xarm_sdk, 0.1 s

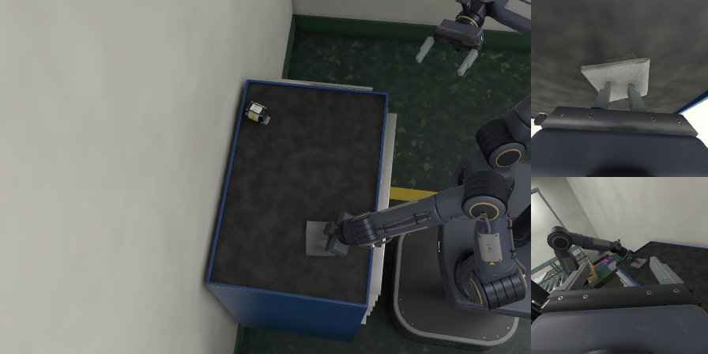R 270 -302 329, 44 89 -7, 84 -44 -32, 110. L 518 111 18, 49 -9 -87, 17 99 0, 30. Camera 471 589 1667, 14 -36 -92, -98 -16 -8
right.set_servo_cartesian([270.4, -302.2, 328.6, -102.1, -71.2, -15.0])
right.set_gripper_position(850)
left.set_servo_cartesian([518.2, 110.8, 17.9, -179.9, 29.9, 170.3])
left.set_gripper_position(233)

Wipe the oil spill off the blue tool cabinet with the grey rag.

right.set_servo_cartesian([271.5, -301.8, 328.5, -102.4, -71.1, -14.7])
left.set_servo_cartesian([522.1, 128.4, 12.7, -180.0, 29.8, 170.4])
left.set_gripper_position(234)
